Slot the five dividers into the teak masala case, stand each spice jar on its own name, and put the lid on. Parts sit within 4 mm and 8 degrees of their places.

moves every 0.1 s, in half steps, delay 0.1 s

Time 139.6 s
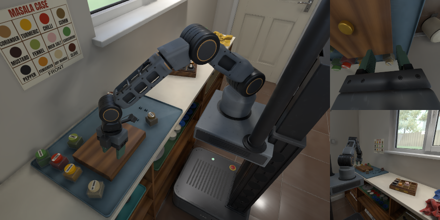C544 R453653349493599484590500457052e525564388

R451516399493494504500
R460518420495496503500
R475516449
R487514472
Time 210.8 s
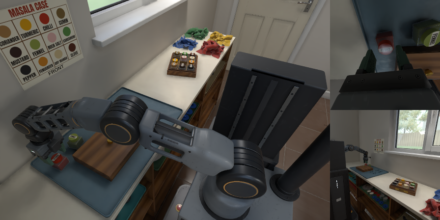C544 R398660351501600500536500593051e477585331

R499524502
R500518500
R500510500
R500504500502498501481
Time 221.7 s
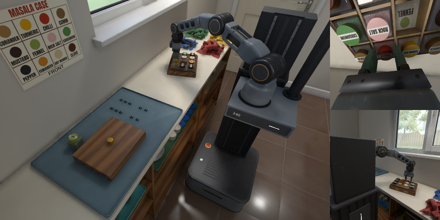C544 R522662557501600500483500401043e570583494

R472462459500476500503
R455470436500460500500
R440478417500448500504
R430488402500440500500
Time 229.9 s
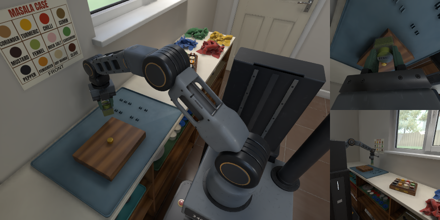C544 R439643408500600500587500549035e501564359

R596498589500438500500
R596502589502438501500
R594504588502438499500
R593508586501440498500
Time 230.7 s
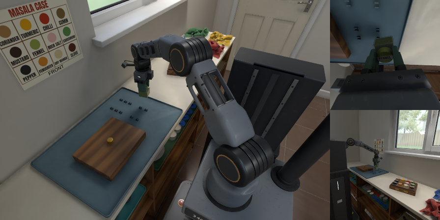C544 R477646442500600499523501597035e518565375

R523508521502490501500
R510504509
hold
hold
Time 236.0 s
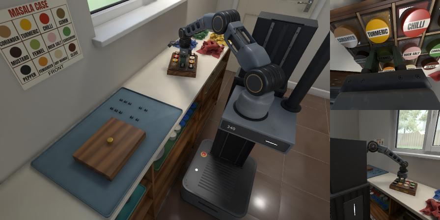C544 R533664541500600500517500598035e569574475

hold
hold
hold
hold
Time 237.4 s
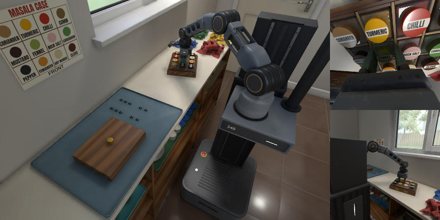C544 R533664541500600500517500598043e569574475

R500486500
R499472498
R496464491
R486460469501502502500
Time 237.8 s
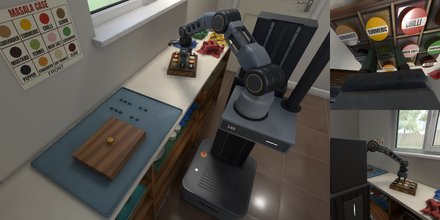C544 R533661541500600500517500598043e570573474

R473464447501504502500
R456472417499504502500
R445482398499506502500
R439488384499506502500
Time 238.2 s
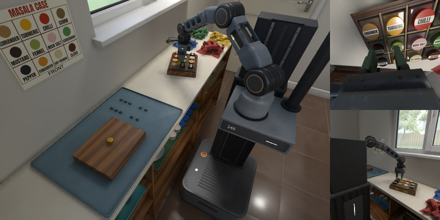C544 R528654530498600501519499598043e569563467

R438490377499506502500
R436492377499506502500
R435492376501508504500
R435492376501508504500
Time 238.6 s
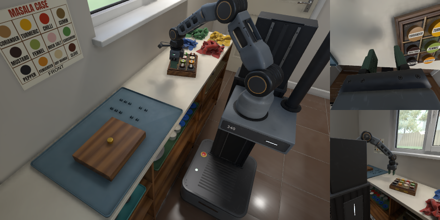C544 R513652502497600502525499597043e564552451

R436494377499506504500
R436496377499506504500
R435498374499506502500
R435498374499506502500
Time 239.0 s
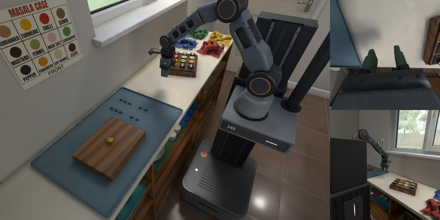C544 R501650480494600503529499596043e561549441

R435500376499506504503
R434500378499508504500
R435498376501508504500
R435498376501506504500
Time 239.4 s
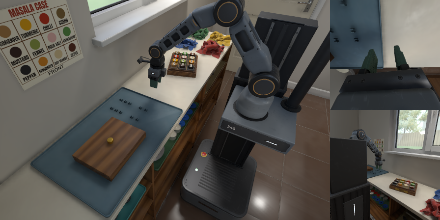C544 R488650454492600503534499594043e555549430

R435500376501506504500
R435502376499506504500
R435504376499506502500
R435504376499506502500
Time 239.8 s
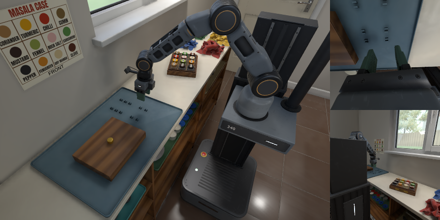C544 R473650425490599505539499592046e547554416

R435504376501506504500
R435506376501506504500
R436506377501506504500
R437510381499506504500
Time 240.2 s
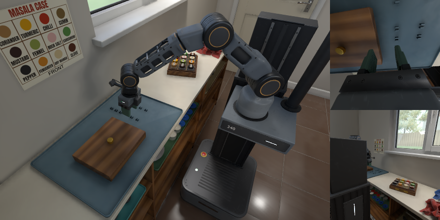C544 R461651402488599506542499591046e541561407

R442514388499506502500
R451518408501504502500
R462522427501504502500
R475520454
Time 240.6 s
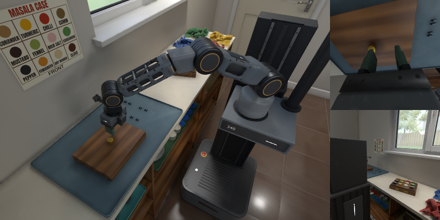C544 R449654379487599508546499589046e533577396

R486516475
R494508492
hold
hold
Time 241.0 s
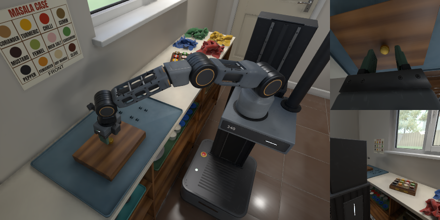C544 R445657373487599508547499588046e530587392

hold
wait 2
R498500501
hold
hold
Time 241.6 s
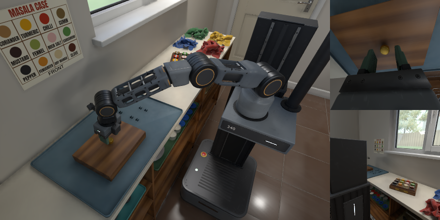C544 R445657373486599508547499588046e530587392

hold
R500506500
R501516498500500500492
R501528498
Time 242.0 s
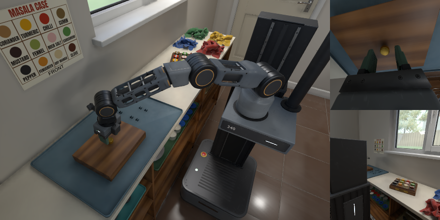C544 R445658373487599508547499588046e530587392

R501534498500498500488
R500530500
R500520500
R500510500
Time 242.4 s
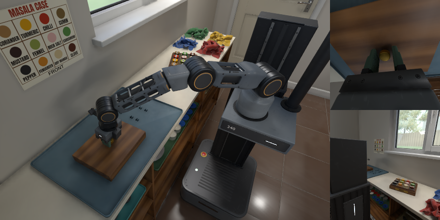C544 R445664373487599508546499589034e529590392

hold
hold
R500500500500500500481
hold
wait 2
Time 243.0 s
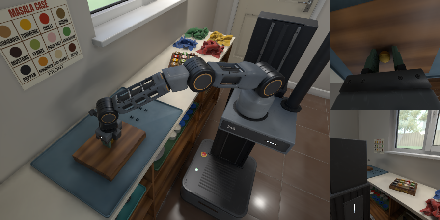C544 R445665373487599508546499589027e529591392

hold
hold
R500494500
R500484500
R500466500
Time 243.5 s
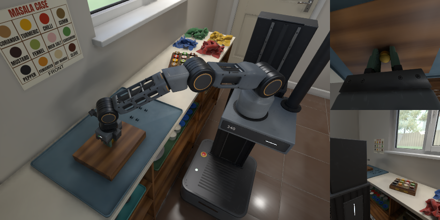C544 R445665373487599508546499589025e529590392

R500446500
R504432507
R509430519
R520440541500498500500
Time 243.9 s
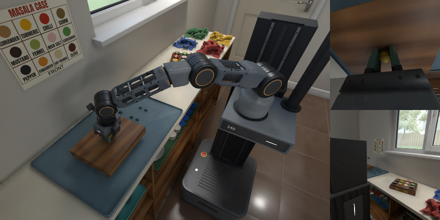C544 R445655373486599508546499589025e531585393

R531458562
R540474580500496500500
R547486592500496500500
R550490597500496500500
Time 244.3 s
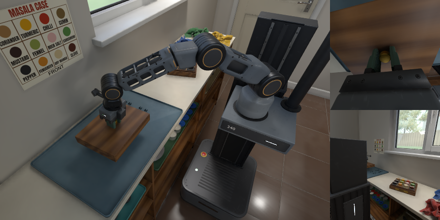C544 R451646385486599507545500589025e536570399

R550490599500496500500
R550490599501494498500
R550492599501494498500
R550492599
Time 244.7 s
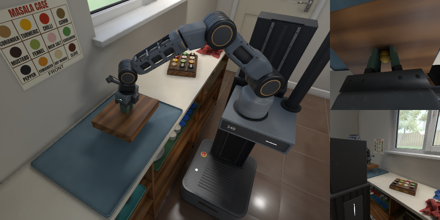C544 R463645408486599506540500591025e546555411

R550492597500496500500
R550494597500496500500
R550496599500494500500
R550496599
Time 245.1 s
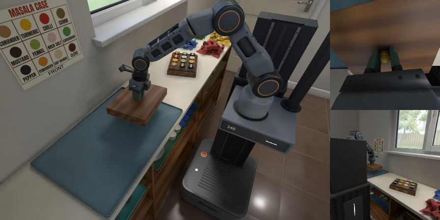C544 R472644426485599505538501593025e551550417

R550496599502496499500
R550496599502496499500
R550498599500494500500
R550498599500494500500
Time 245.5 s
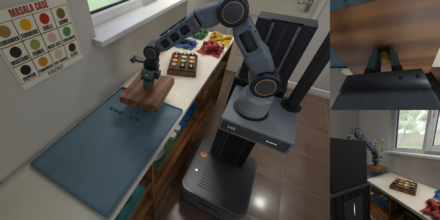C544 R482643447486599505534500594025e558546426

R550498599
R550496599502496501500
R550496599500496500500
R550496599500496500500
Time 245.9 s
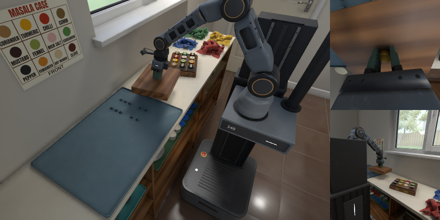C544 R493643467485599505531500595025e562545434

R550498599501496498500
R550498599502494499500
R550500599502496501500
R550500599500496500500
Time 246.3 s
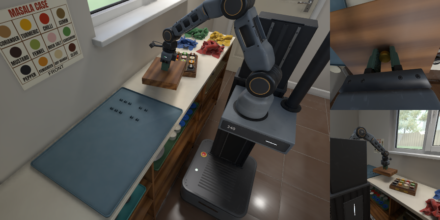C544 R503643488485599504527500596025e566546442

R550502599500496500500
R550502599502496501500
R550504597502496501500
R550502597500494500500
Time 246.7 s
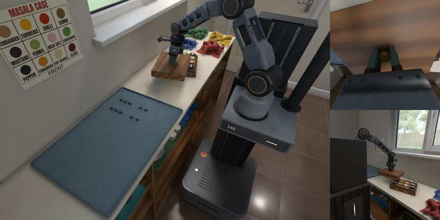C544 R514644509485599503523500597025e569550452

R550504597500494500500
R550504599
R550504597502496501500
R546506589
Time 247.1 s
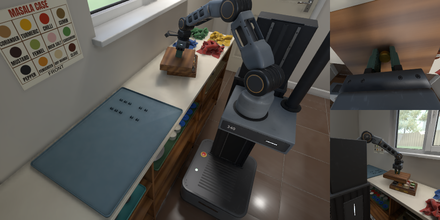C544 R524645529485599503520501598025e572557463

R539508577500496500500
R528510557
R519508536
R510504517
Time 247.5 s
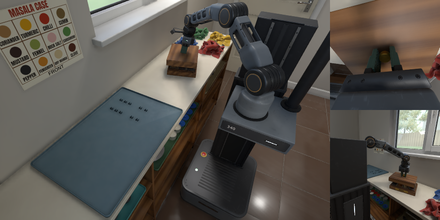C544 R533647546485599502517501599025e575568474

hold
R499498502
hold
hold
R501502498
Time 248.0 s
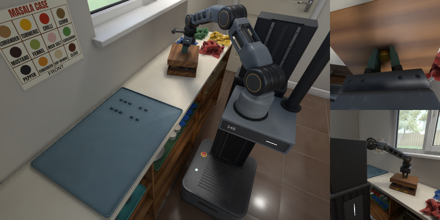C544 R534648548485599502517500599025e575569475

R500506500502500499500
R500514500
R500520500
R501524498
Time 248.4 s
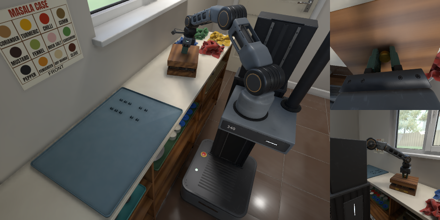C544 R534650548485599503517499599025e574570475

R500522500
R500516500
R500512500
R501510498
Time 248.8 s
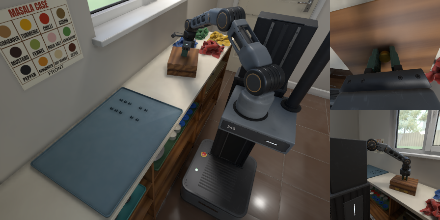C544 R534655548485599503517499599025e574572476

R501512498
R500510500
R500508500
R500504500
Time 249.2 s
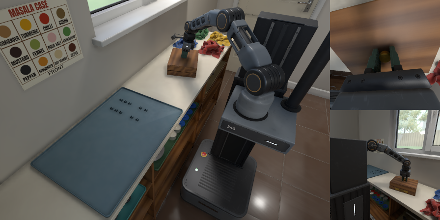C544 R534657548485599503517499599025e574573476

R502504501
hold
hold
R500498500
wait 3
R500500500500500500521
hold
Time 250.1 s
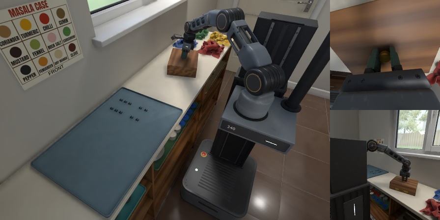C544 R534657548485599503517499599025e574573476

hold
hold
hold
hold
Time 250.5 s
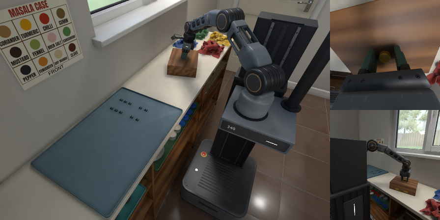C544 R534657548485599503517499599046e574573476

R500498500
R502496501
R502486501500500500508
R502470499
R505456491500500500517
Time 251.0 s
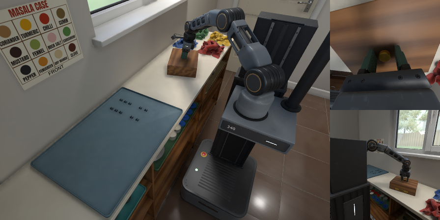C544 R534656548485599503517499599046e574572476

R510448478
R519446462500500500524
R528448443
R536452431500500500515
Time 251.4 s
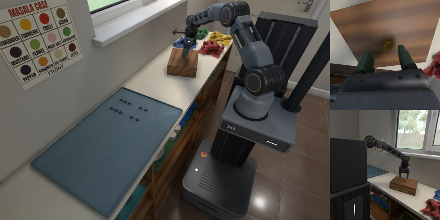C544 R536646544485599504517499599067e576563471

R540456422
R540458422498500499507
R536464429
R530472442
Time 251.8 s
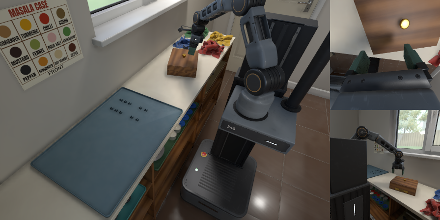C544 R544637528485599504517499599088e583548458

R519480460
R511488476
R505496491
hold
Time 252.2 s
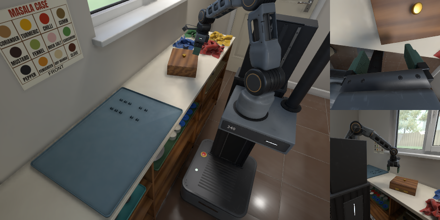C544 R549632519485599503517499599088e587541450

hold
hold
hold
hold
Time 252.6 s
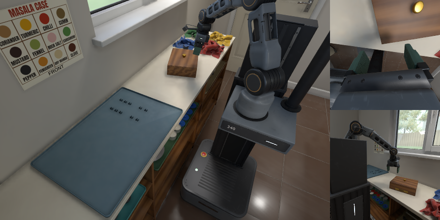C544 R549632519485599503517499599088e587542450

hold
hold
hold
hold
